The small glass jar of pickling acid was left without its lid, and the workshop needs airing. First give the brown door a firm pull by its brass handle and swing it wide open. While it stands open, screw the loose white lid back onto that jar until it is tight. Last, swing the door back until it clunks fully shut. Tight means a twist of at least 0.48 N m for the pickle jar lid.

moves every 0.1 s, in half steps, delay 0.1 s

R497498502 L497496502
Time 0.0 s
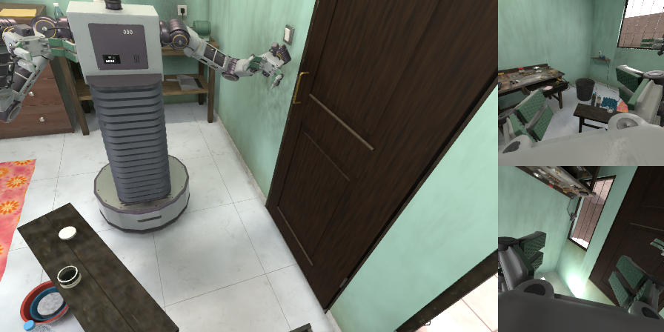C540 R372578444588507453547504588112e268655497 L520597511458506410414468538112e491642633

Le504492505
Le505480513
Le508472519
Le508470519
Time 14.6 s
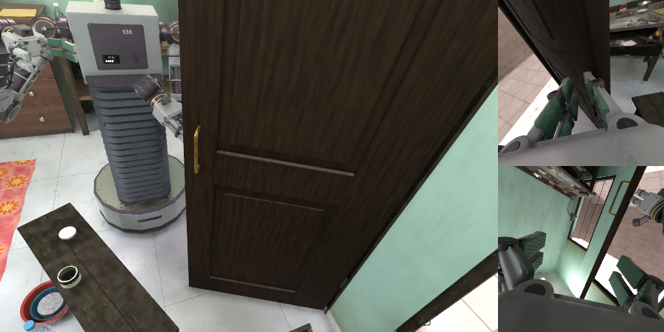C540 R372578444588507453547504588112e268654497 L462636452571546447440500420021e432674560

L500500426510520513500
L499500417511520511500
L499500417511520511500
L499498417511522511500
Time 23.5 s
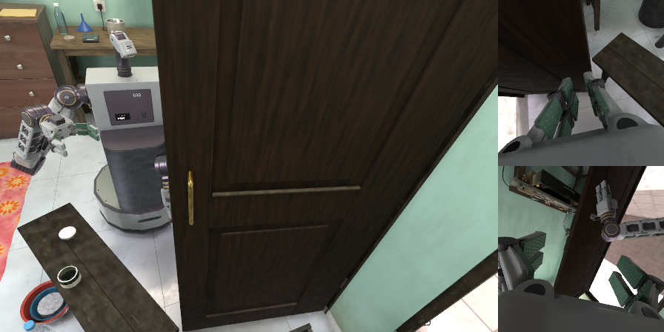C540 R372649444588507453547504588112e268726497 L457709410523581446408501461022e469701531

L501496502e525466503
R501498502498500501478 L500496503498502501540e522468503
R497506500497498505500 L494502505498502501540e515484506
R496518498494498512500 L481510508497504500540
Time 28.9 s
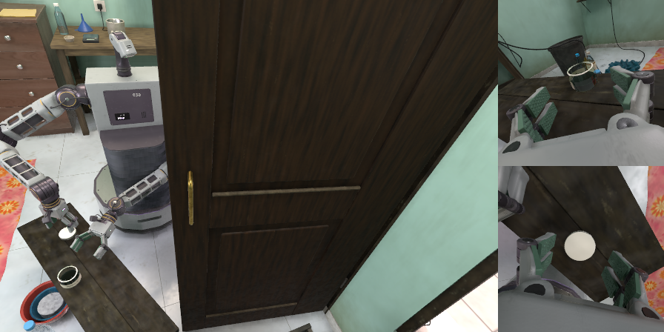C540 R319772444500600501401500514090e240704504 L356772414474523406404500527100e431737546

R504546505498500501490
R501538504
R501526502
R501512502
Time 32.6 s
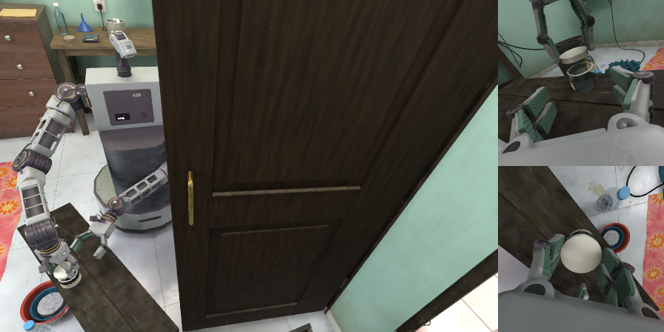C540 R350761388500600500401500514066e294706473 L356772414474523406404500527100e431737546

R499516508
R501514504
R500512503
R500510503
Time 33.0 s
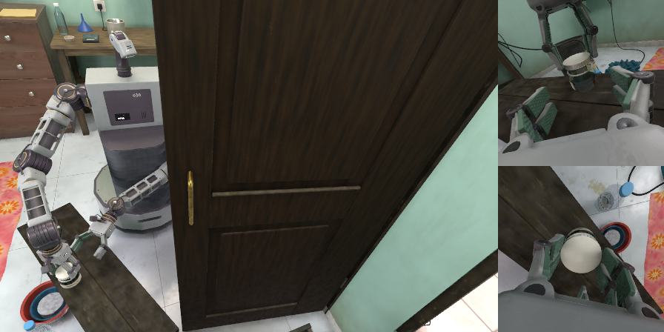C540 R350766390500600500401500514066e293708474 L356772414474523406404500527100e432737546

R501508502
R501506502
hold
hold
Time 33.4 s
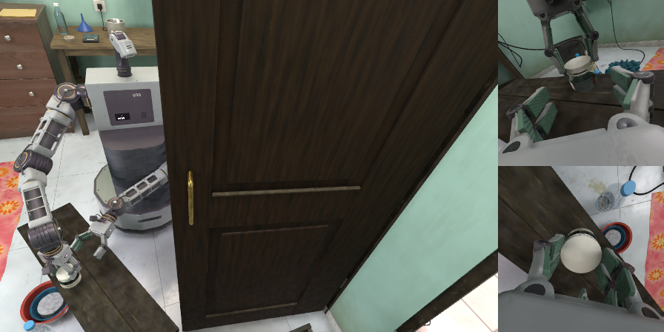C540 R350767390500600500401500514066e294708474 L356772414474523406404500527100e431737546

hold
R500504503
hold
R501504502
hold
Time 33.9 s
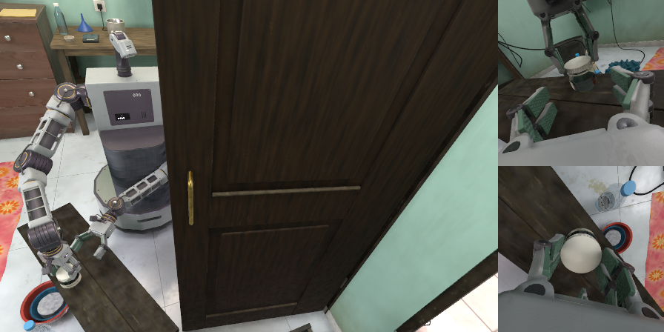C540 R350767390500600500401500514066e293708474 L356772414474523406404500527100e431737546

hold
R498506501
R498504501
hold
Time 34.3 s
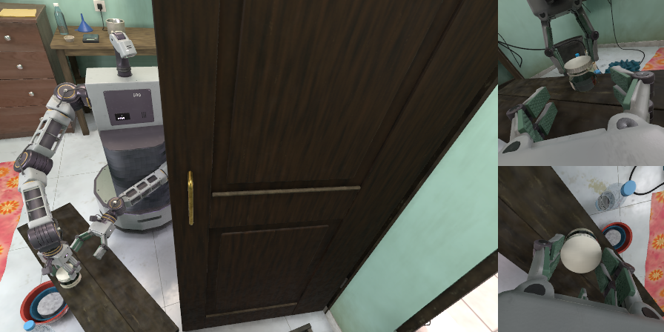C540 R350767390500600500401500514066e294708474 L356772414474523406404500527100e431737546

R498504504
hold
R499504506
hold
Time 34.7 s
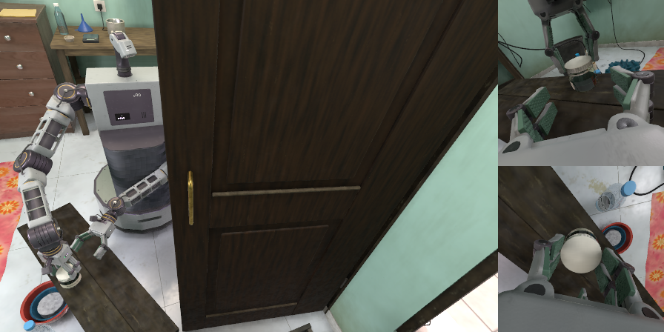C540 R350767390501600500401501514066e293708474 L356772414474523406404500527100e431737546

R502504506
R504504505
R504504502
hold
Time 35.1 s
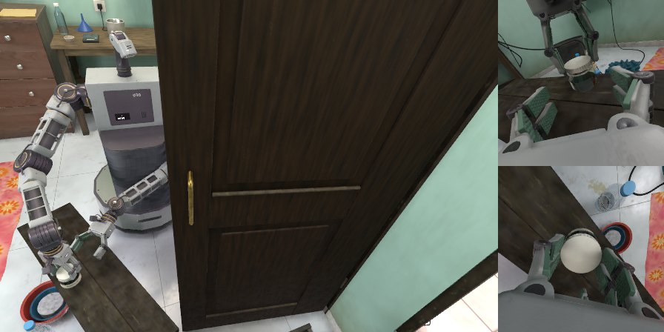C540 R350767390500600500401500514066e293708474 L356772414474523406404500527100e431737546

hold
R503506500
R503504500
R502504499
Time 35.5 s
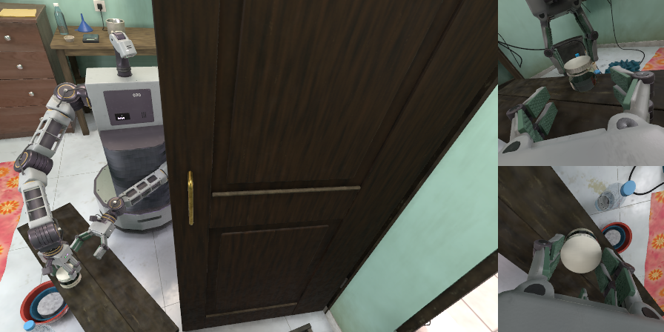C540 R350767390500600500401500514066e294708474 L356772414474523406404500527100e431737546

R499504498
hold
R497504500
R496502501
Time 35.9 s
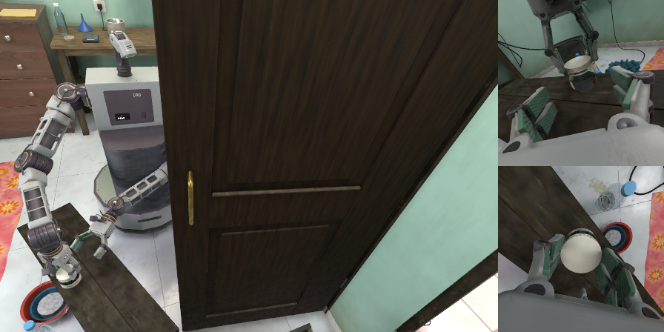C540 R350767390500600501401500513066e294708474 L356772414474523406404500527100e431737546

R494502502
R492502503
R494504505
hold
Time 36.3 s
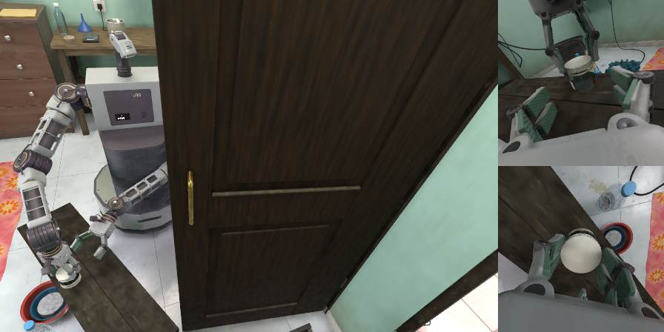C540 R350767390501600500401501514066e293708474 L356772414474523406404500527100e431737546

R495504507
R495504509
R497506510
hold
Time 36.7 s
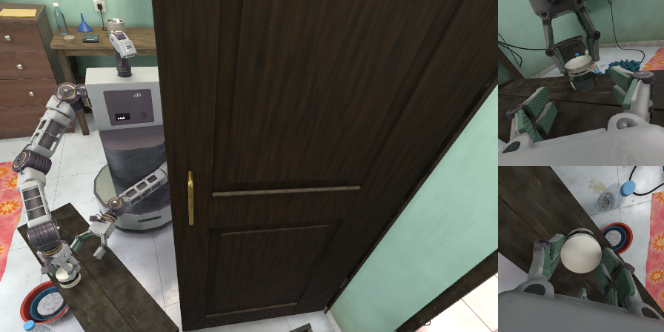C540 R349767390501600499401501514066e292708474 L356772414474523406404500527100e431737546

R501506507
R503506508
hold
R505506506
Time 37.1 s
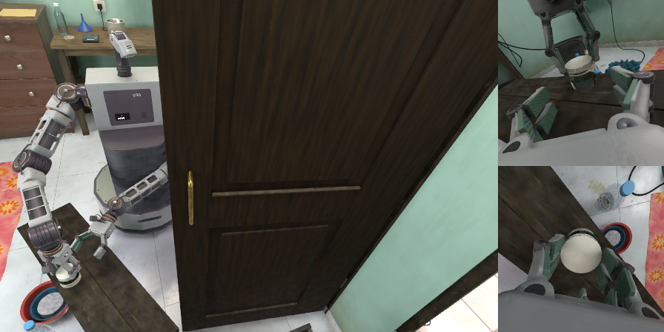C540 R349767390500600499401500514066e292708474 L356772414474523406404500527100e431737546

R507506505
R508506504
R510506503
hold
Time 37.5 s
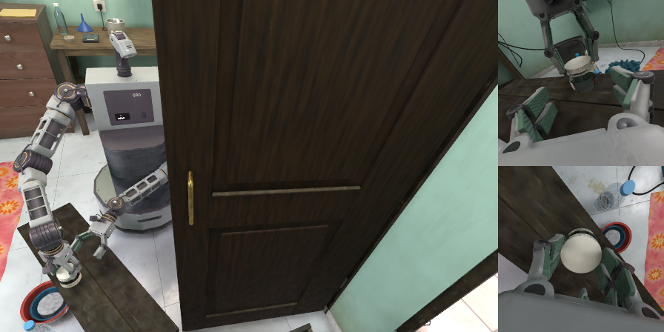C540 R350767390499600500401500514066e293708474 L356772414474523406404500527100e431737546

R507504499
R504504499
R502504499
R499504498
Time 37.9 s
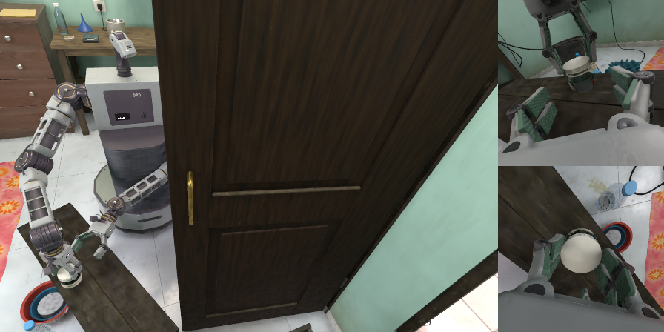C540 R351767390500600500401500514066e295708473 L356772414474523406404500527100e431737546

R498504497
R496502495
R493502498
R492504499
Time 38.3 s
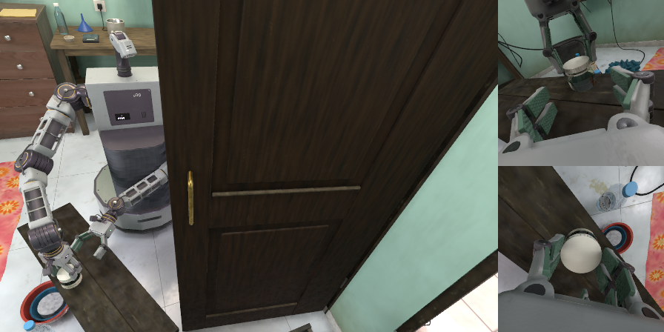C540 R351767389501600500401501513066e295707473 L356772414474523406404500527100e431737546

R490504500
R490504500
R494504502
R498504504
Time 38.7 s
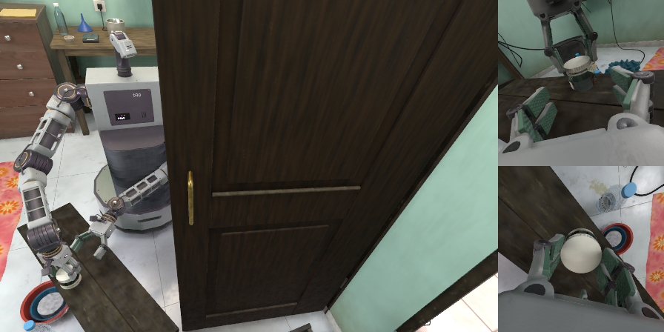C540 R350767389501600500401501514066e294707473 L356772414474523406404500527100e431737546

hold
hold
R497506502
R495506504
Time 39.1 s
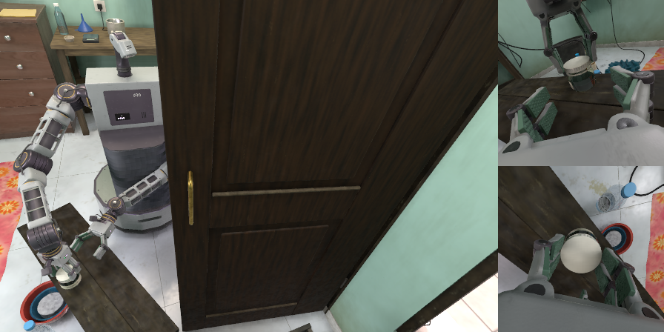C540 R350767389501600500401501514066e294707473 L356772414474523406404500527100e431737546

R492504506
R489504506
R489506506
R492506506
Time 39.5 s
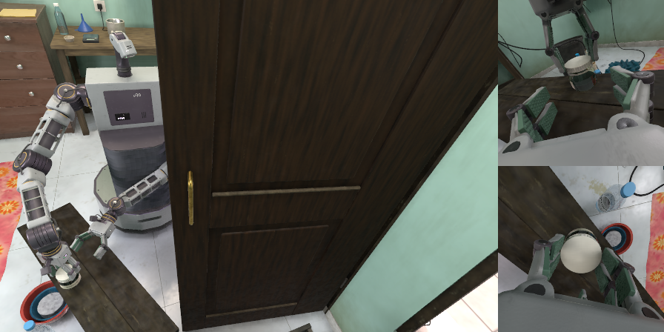C540 R350767389501600499401501514066e293708474 L356772414474523406404500527100e431737546

R492504506
R492504506
R493506508
hold
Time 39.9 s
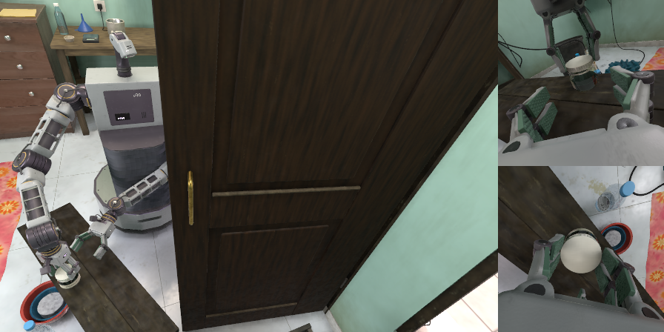C540 R349767390501600499401501514066e292708474 L356772414474523406404500527100e431737546

R496506508
R497506510
hold
R497506510
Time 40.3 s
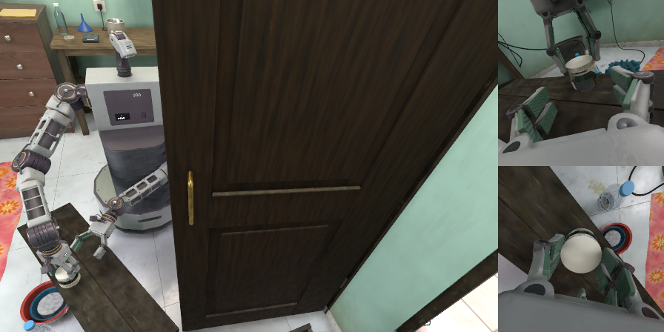C540 R349767390501600499401501514066e291708474 L356772414474523406404500527100e431737546

R500506510
R502506509
R503506508
R505506506
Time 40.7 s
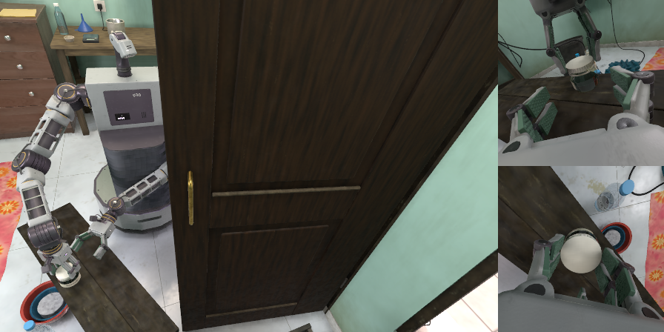C540 R349767391500600499401500514066e291708474 L356772414474523406404500527100e431737546

R506506508
R508506507
R507506505
R508506504
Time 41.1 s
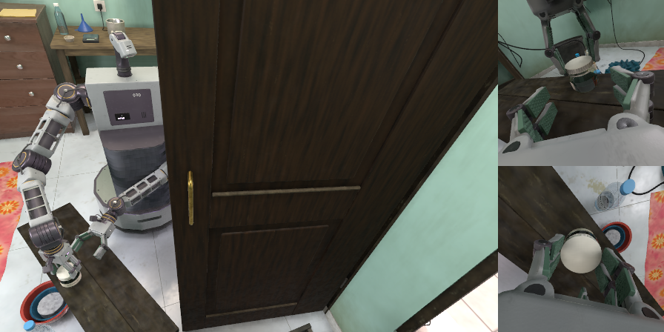C540 R350767391500600499401500514066e292708474 L356772414474523406404500527100e431737546

R507506502
R507504502
R506504501
R507504499
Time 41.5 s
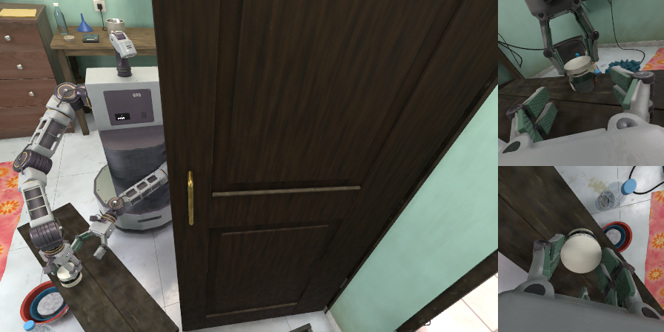C540 R350767391500600500401500514066e293708474 L356772414474523406404500527100e431737546

hold
R504504499
R502504499
R500504497
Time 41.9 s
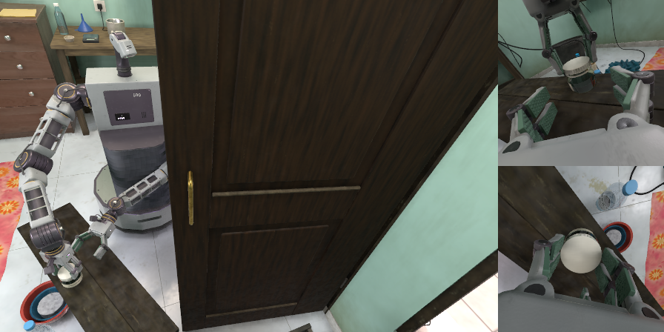C540 R351767390500600500401500514066e294708474 L356772414474523406404500527100e431737546

hold
R496504498
R495502497
R495504497
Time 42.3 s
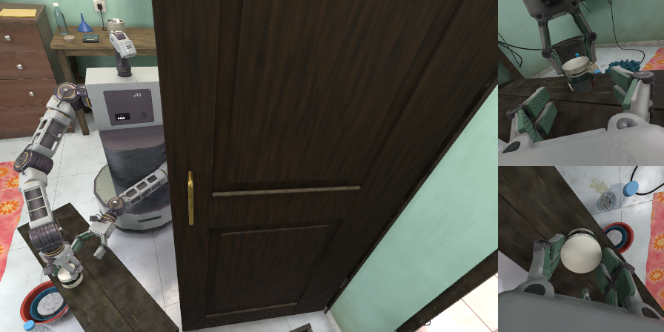C540 R351767390501600500401501513066e294707473 L356772414474523406404500527100e431737546

R493504498
hold
R493504501
R493504501
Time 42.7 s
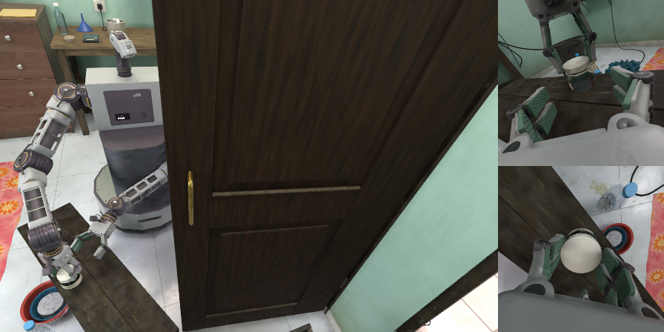C540 R351767389501600500401501513066e294707473 L356772414474523406404500527100e431737546

R490504500
hold
R491504502
hold
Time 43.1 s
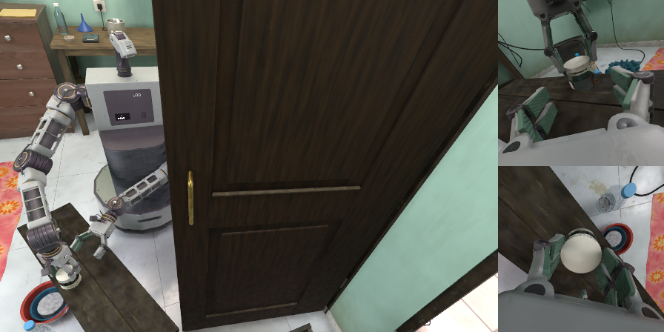C540 R350767389501600500401501514066e294707473 L356772414474523406404500527100e431737546

R492506503
R492506503
hold
R492504506
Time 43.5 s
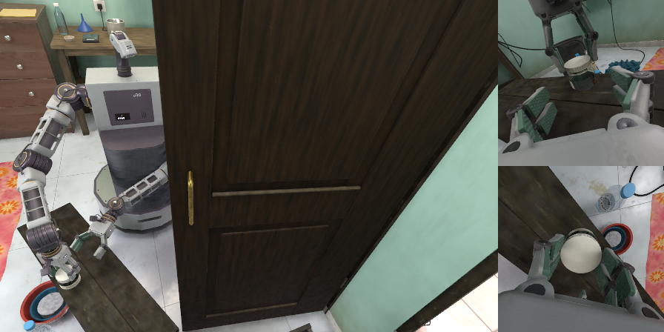C540 R350767389501600500401501514066e293707473 L356772414474523406404500527100e431737546

R492506506
hold
R495504507
hold
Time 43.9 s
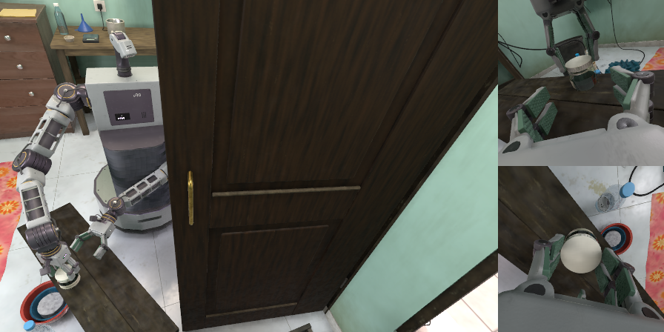C540 R349767389501600499401501514066e293707474 L356772414474523406404500527100e431737546

R495506507
R493506508
R495506509
R496506508
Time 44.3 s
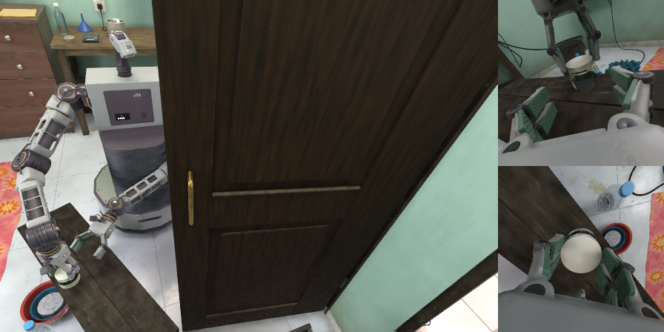C540 R349767390501600499401501514066e292708474 L356772414474523406404500527100e431737546

R499506508
R497506510
R499506508
R500506510
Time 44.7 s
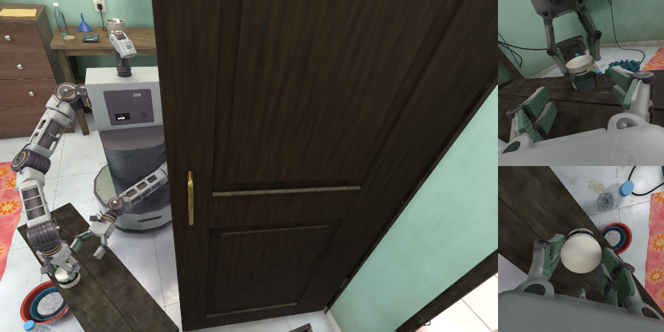C540 R349767390501600499401501514066e291708474 L356772414474523406404500527100e431737546

hold
R501506507
R502506506
R503506508
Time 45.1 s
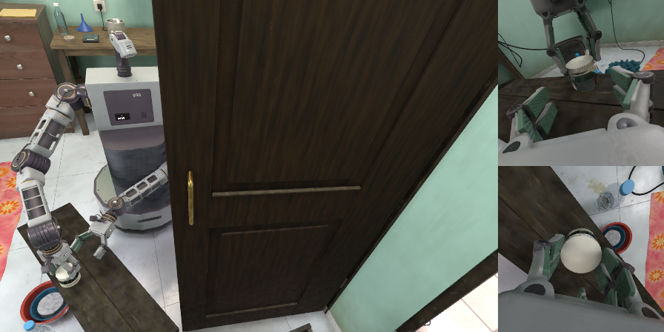C540 R349767391500600499401501514066e291708474 L356772414474523406404500527100e431737546

R506506508
hold
R505506506
R504504505
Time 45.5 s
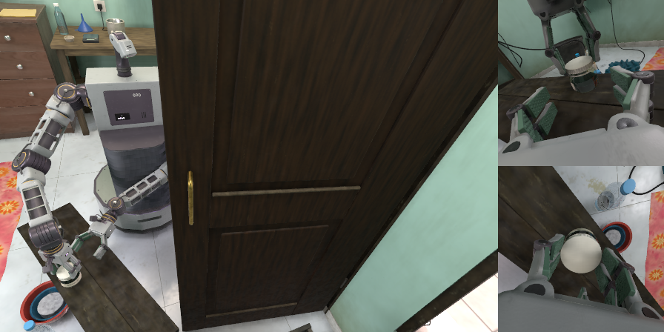C540 R350767391500600499401500514066e292708474 L356772414474523406404500527100e431737546

R505504503
hold
R506504501
hold
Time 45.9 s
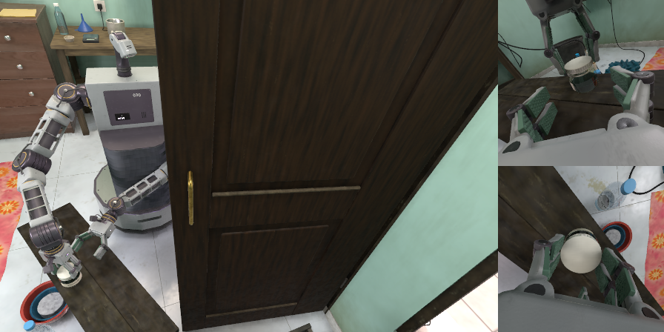C540 R350767391500600500401500514066e292708474 L356772414474523406404500527100e431737546

R506504501
hold
R504504499
R505504496
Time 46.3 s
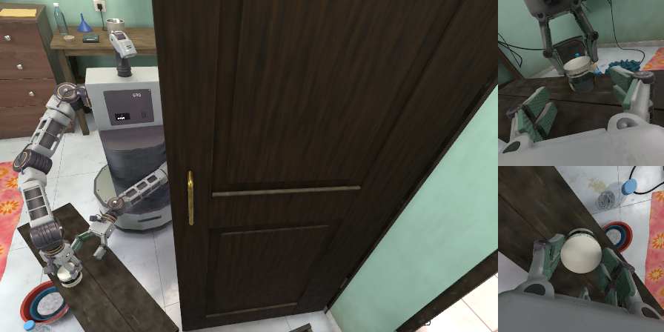C540 R351767391500600500401500514066e293708474 L356772414474523406404500527100e431737546

hold
hold
R498502501
R496504498
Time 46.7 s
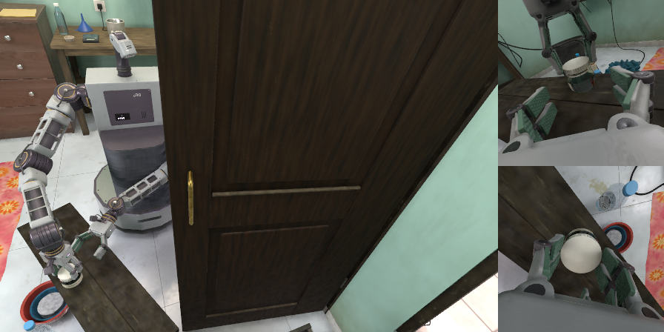C540 R351767390500600500401500514066e294707473 L356772414474523406404500527100e431737546

hold
R496504498
R496504498
R493504498
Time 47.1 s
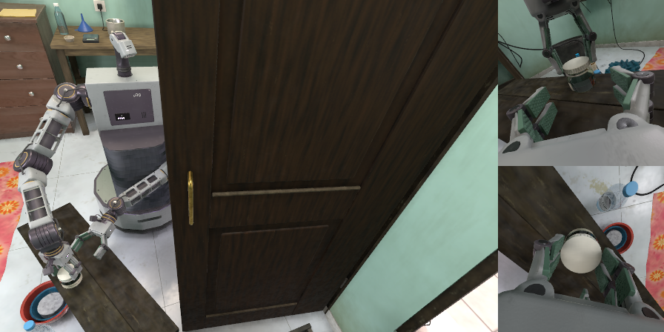C540 R351767390501600500401501513066e294707473 L356772414474523406404500527100e431737546

R492504499
hold
R492504503
R491504505
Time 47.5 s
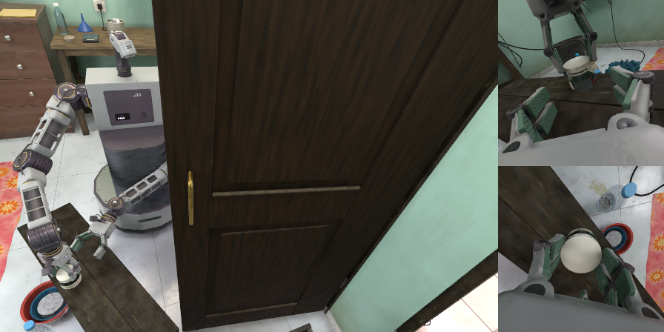C540 R350767389501600500401501514066e294707473 L356772414474523406404500527100e431737546

hold
R495504507
R495506509
R495506509
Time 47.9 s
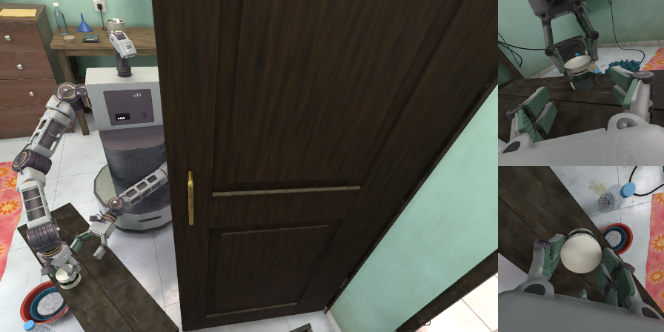C540 R350767389501600499401501514066e293707474 L356772414474523406404500527100e431737546

R499506508
R501506507502502503500
R499506506501504502500
R499504508501500502500
